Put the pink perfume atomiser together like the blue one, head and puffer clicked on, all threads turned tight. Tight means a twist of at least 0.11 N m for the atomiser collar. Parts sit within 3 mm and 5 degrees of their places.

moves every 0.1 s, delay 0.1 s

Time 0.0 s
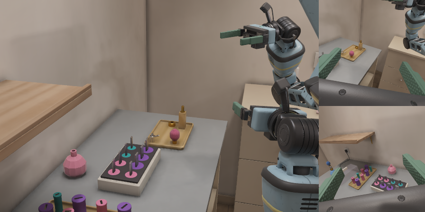C521 R558555533407507465464500593110e630618584 L562583452489512599599509510110e571651379

hold
R501496500 L500497500e498494491
R502488500500500501500e500490500 L501489500e495482477
R502479499e500482499 L502480499500500501500e495470470
R502474499e501476500 L502475499e497464471
R501473500e502473500 L501473500e498463475
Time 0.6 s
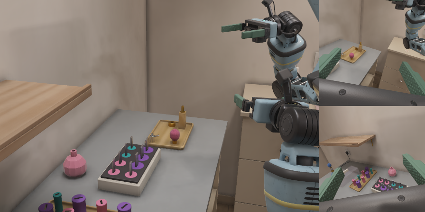C521 R559546532407506464464500593110e630611584 L562575452489512599599510510110e568639368

R500476500500500500500e502476499 L500476501e501466478
R498483500e502482497 L499483500e508472479
R497493500500500499500e501492495 L498493500500500499500e513481479
R497501500 L498501500e509492486
R498503501500500499500
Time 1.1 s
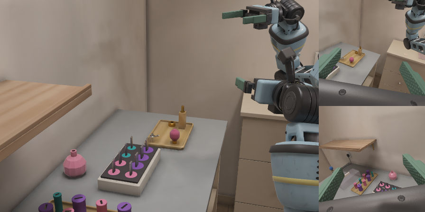C521 R558539532407507464464500593110e630603582 L562568452489512599599509510110e572626358

hold
hold
hold
B501499499
B503495496
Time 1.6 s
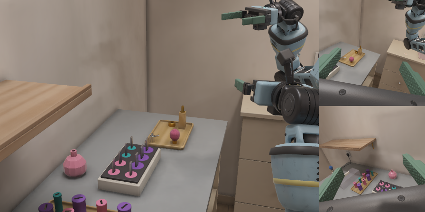C521 R558540533407507465464500593110e631603583 L562568452489512599599509510110e572627358

B506490491
B509484485
R499501502 B512479480
B515475476
B517471473
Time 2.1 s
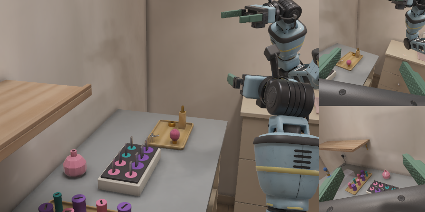C521 R559540547405507470470500595110e634603593 L558568467495512599599509504110e562627372

B518467470
B520465468
B521463467
B521463466
B521463465
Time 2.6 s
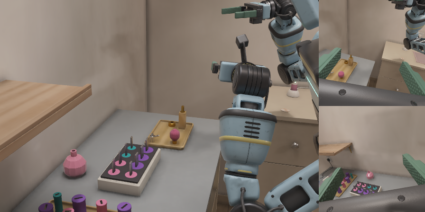C521 R563540578402507482482500598110e644603614 L553568498506512599599509492110e546627404

B521464466
B520465468
B518467470
B516470472
B514475476
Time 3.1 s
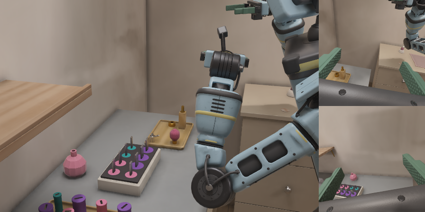C521 R571540607400507493493500600110e656603633 L552568529518512598598509481110e534627436

B512479481
B510484485
B507489490
B503495495
hold
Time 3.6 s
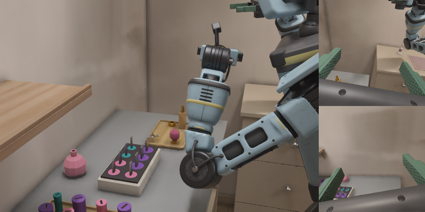C521 R576540619400507498498500600110e661603640 L552568542523512597597509476110e529627450

hold
hold
hold
hold
hold
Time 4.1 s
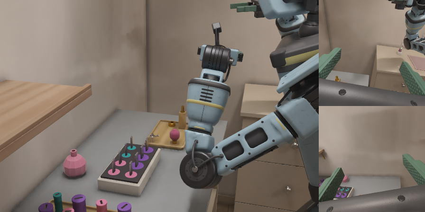C521 R576540618400507498498500600110e661603640 L552568542523512597597509476110e529627449

hold
L492504498499498499460
L483510496497495499460
L469518493495491498460
L458523490494488497460
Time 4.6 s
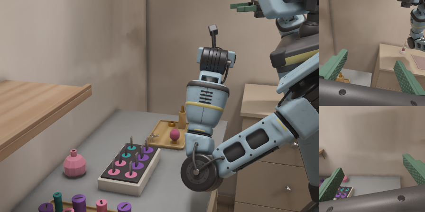C521 R576540618400507498498500600110e661603640 L545572540516516597598506483073e530628444

L452527489493486496471
L450528488493486496500
L450528488492486496500
L450528488492485496500
L450528487492485496500
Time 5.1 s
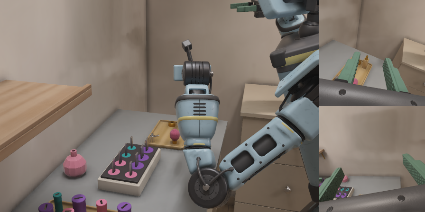C521 R576540618400507498498500600110e661603640 L519587533493529595600498508044e534630431

L450529487492485496500
L450528487492486497500
L450529487492486497500
L450528486492485496500
L451528486492485496500
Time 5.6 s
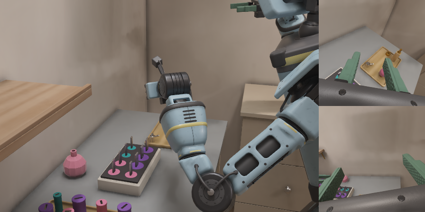C521 R576540618400507498498500600110e661603640 L492603525471544585594494535044e534629425

L451528486493485496500
L451528486493485496500
L451528485492486497500
L451527485492486497500
L450528485492485497500
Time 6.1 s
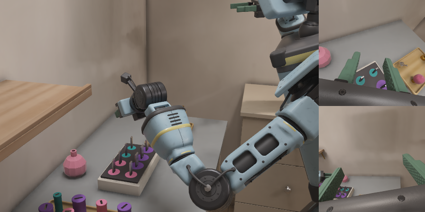C521 R576540618400507498498500600110e661603640 L466618516455557568581494559044e532626427

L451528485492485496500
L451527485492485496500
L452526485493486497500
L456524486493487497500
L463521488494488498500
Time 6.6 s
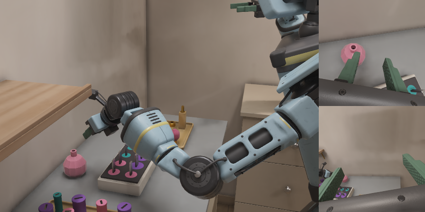C521 R576540618400507498498500600110e661603640 L441634508445570546563498578044e527621436

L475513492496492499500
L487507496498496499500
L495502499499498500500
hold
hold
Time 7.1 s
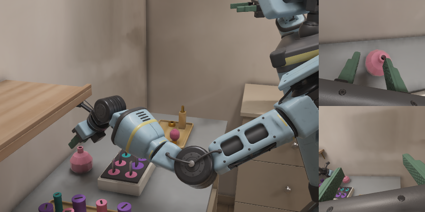C521 R576540618400507498498500600110e661603640 L434638505442572538556501583044e525619440

hold
L505500506
L510501513
L516502520e505508510
L519501522e505509511
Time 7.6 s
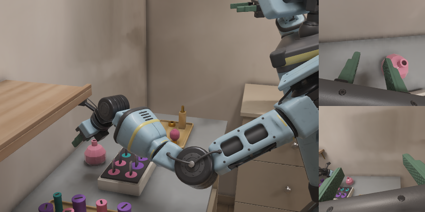C521 R576540618400507498498500600110e661603640 L438638510442572538556501583044e526621442

L516501519
L511501514
L506500507
hold
hold
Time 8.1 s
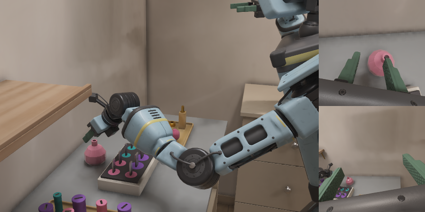C521 R576540618400507498498500600110e661603640 L443638517442572538556501583044e527623445

hold
L506500508
L512500516
L514501519
L512500515
L508500509
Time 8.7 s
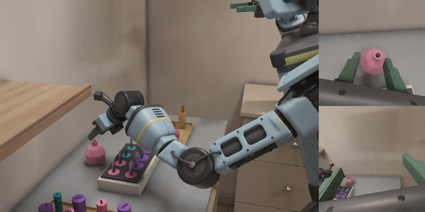C521 R576540618400507498498500600110e661603640 L447638523442572538556501583044e528624448

hold
hold
hold
hold
L495508503
L490516506
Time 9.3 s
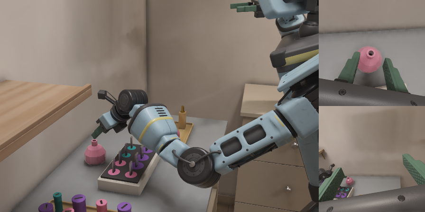C521 R576540618400507498498500600110e661603640 L448639524442572538556501583044e528625449

L489518508
L490516508e498497507
L491515507e496494503
L492513505e496494504
L495508503
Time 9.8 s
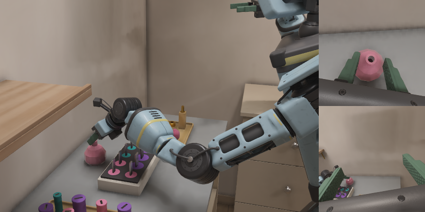C521 R576540618400507498498500600110e662603640 L443648528442572538556501583044e527623453

hold
hold
hold
L500500500500500500460
L500500500500500500460
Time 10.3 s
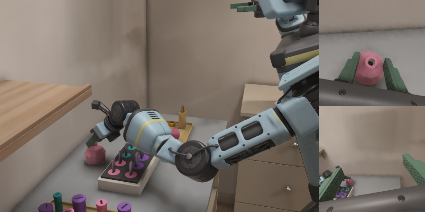C521 R576540618400507498498500600110e661603640 L442649529442572538556501583037e527622453

L500500500500500500463
hold
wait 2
L500494500
L500482500
L499467500
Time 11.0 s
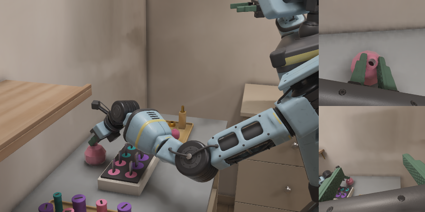C521 R576540618400507498498500600110e661603640 L442648529443572538556501583020e526621453

L500459499
L502456499
L505456498
L515463497501503500500
L532474494501508500500
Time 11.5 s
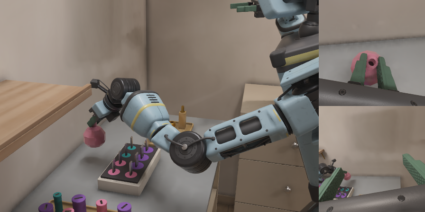C521 R576540618400507498498500600110e661603640 L444626528443572539556501583020e522614452

L546486490500511500500
L552492488500512500500
L553496488500512499500e510516473
L553497489500512499500
L554497489499512500500
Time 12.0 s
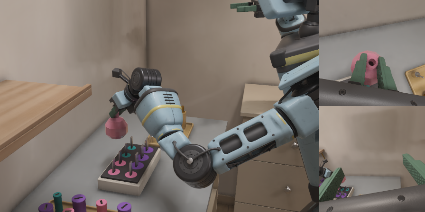C521 R576540618400507498498500600110e661603640 L468619523452572550571500570020e526621437

L554497488500512500500
L554498488500513499500
L554498488500513499500
L554502490500513500500
L553511492500513500500
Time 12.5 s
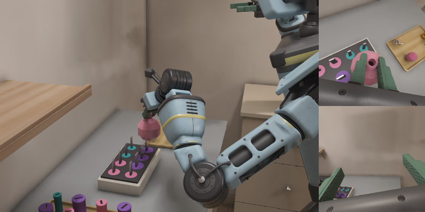C521 R576540618400507498498500600110e661603640 L497617517464572559585500552020e532625424

L547523495500514499500
L538536499500514499500
L530544502500513500500
L525547503500512500500e527518484
L519542503500509500500
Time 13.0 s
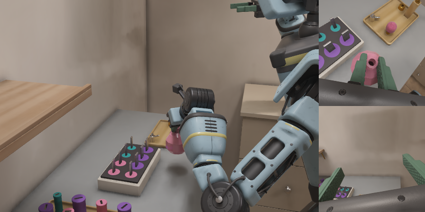C521 R576540618400507498498500600110e661603640 L518634516479572566595501530020e544633414

L510533501500505500500
L503522500
L500515500
L500509500
hold
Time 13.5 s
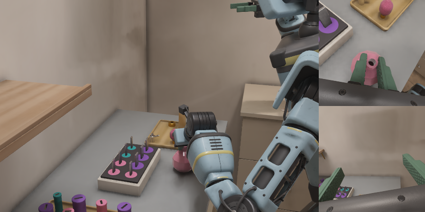C521 R576540618400507498498500600110e661603640 L521648517483572567597501524020e550636411

hold
hold
R500500500500500500460 L500500500500500500540
R500500500500500500460 L500500500500500500540
R500500500500500500460 L500500500500500500540
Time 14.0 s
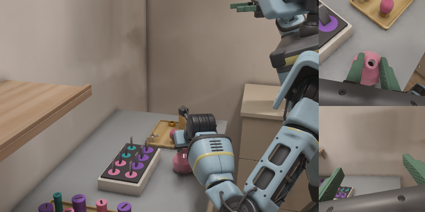C521 R576540618400507498498500600096e662603640 L521648517483572567597501524043e550636411

R500500500500500500460 L500501500500500500540
R500500500500500500460 L500501500500500500540
R500500500500500500467 L500500500500500500539
hold
hold
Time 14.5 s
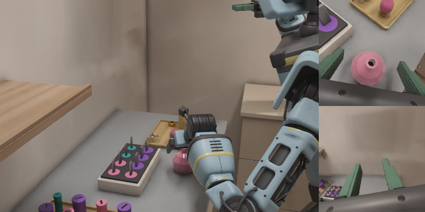C521 R576540618400507498498500600034e662603640 L521648517483572567597501524110e550636411

hold
hold
R495504501500500499500 L501499499
R486510502500501497500 L501496497
R475518504499502494500 L501492495
R466525505499503492500 L501489494
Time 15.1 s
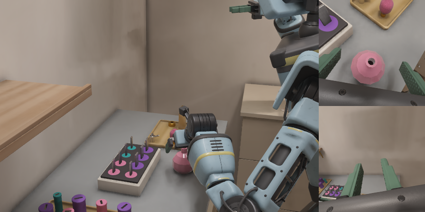C521 R570544619401512500500501600034e663601641 L522647516483572567597501524110e550636410

R465528505499503492500 L501490493
R470525504499503493500 L501492493501500500500
R475522502499503493500 L501494493
R477524501499503493500e496481504 L501496493503500500500
R474532499499503492500e477503505 L501498493506500501500
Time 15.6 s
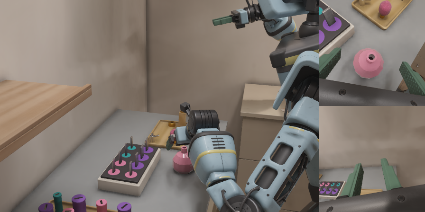C521 R554558621403526505506502600034e665588643 L522643512483570569597500524110e550633405

R472541495498503490500 L501501493508500502500
R476546491499504489500 L500504492509500502500
R482546488499504490500 L500504491510500502500
R486548485499504490500 L501505491510500502500
R488549484499504490500 L501504491510500502500
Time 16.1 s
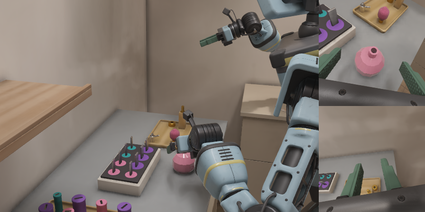C521 R543582616410543511513502599034e648599643 L523644508480557579597500524110e560631394

R489549484499504490500 L502504491510500502500
R489549484498504490500e480518493 L503504491510500502500
R489549483498504490500e481515493 L504503491510500502500
R490548484499504490500 L504502491510500502500
R489549484499503490500 L505503491509500502500
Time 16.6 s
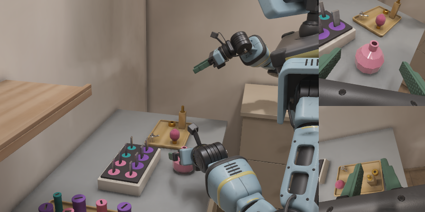C521 R537609607421559516521502598034e637609639 L524646503478541589597500524110e569625384

R489548484499503490500 L504503491508500502500
R490546485499504491500 L503501493507500501500
R492540486499503492500 L503501494506500501500
R494529490499502494500 L502501496504500501500
R496517494499501497500 L501501497503500501500
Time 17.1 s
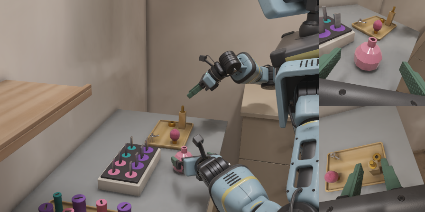C521 R532631599432571519526500597034e627620631 L526647499477530593597500524110e569617379

hold
R500502499500500499500
L501500500
hold
R499501501 L500502502
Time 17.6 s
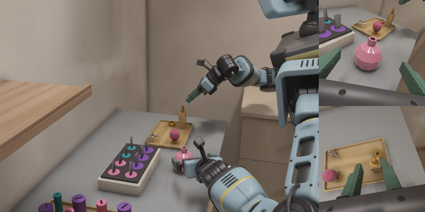C521 R532633599433572519526499596034e626621630 L526647499477528593597500524110e568615378

R497507502 L497507510
R494513503 L494513518
R492515503500501500500 L493516523500499500500
R491514503 L493517525
R491514503 L494517524
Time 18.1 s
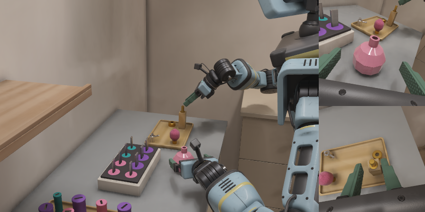C521 R528639600434572519527499596034e626623629 L523654508476528593597500525110e570630388

R491513503 L494516522
R492512502 L495514520
R494509502 L496511516
R497504501 L498506508
L500502502
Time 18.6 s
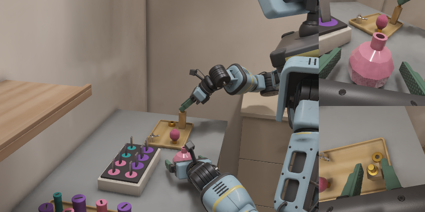C521 R525644601434572519527499596034e626625627 L521660517476528593597500525110e570639398

hold
R500500500
R500500500500500500466 L500500500500500500460
L500500500500500500460
L500500500500500500460
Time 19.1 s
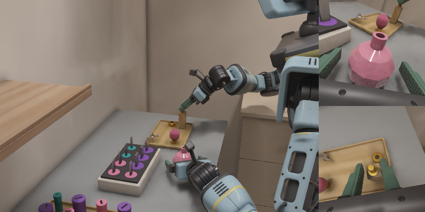C521 R525644601433572519527499596017e626625627 L521660517476528593597500525095e570639398

L500500500500500500460
L500500500500500500460
L500500500500500500490
R500497500 L500500500500500500490
R500487500 L500500500500500500490
R500477500
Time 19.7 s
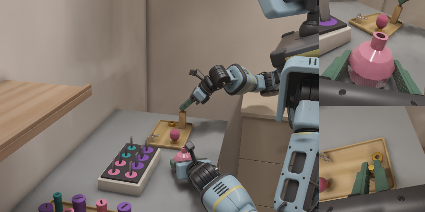C521 R525643601434572519527499596010e625624628 L521660517476528593597500525075e570639398

R500471500e490487506
R500469500
R500468500
R500469496500499500500
R502475483500496500500
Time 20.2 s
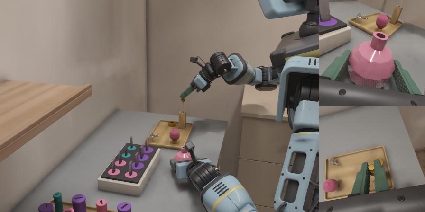C521 R525627601433572519527499596010e619618630 L521660517476528593597500525075e570639398

R504482469500493500500
R505488457500490500500
R506491451500489500500
R507492448500488499500
R507493447500488499500
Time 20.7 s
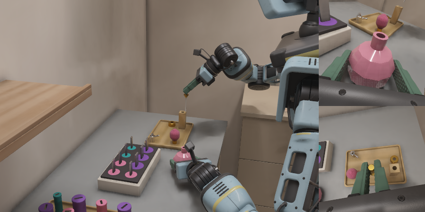C521 R527619581431572508512500599010e609618624 L521660517476528593597500525075e570639398

R507496447500488500500
R507499448500488500500
R507500447500488500500e477499482
R507503447500488500500e477491486
R508506448500488500500e478495484
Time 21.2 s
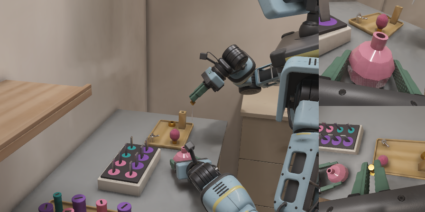C521 R531618552431572493489499599010e596617614 L521660517476528593597500525075e570639398

R508508449499488500500e480503478
R508508449499488500500
R507507453500489500500
R505505465500492500500
R503503478500495500500
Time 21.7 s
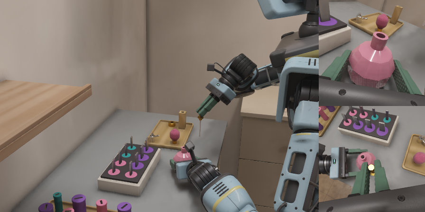C521 R535622526434572479469499595010e586619602 L521660517476528593597500525075e570640398

R502502490500497500500
hold
hold
hold
R488500496
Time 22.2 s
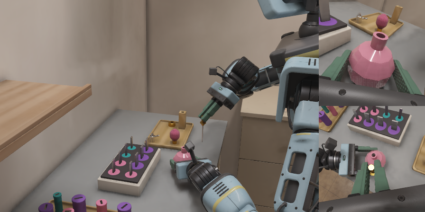C521 R536622522435572477466499594010e586619601 L521660517476528593597500525075e570640398

R477500492
R470500489
R469500489
R475502492
R484506495
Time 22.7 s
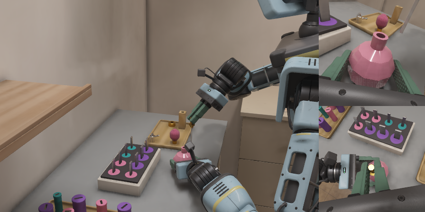C521 R523622517435572477466499594010e581617595 L521660517476528593597500525075e570640398

R492510497
R498514499
R500523500
R500530500
R500531500
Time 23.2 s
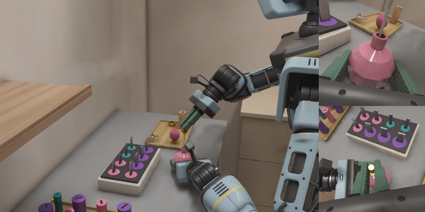C521 R520631516435572477466499594010e584622594 L521660517476528593597500525075e570640398

R501527500
R501521501
R500515500
R500508500
R500503500
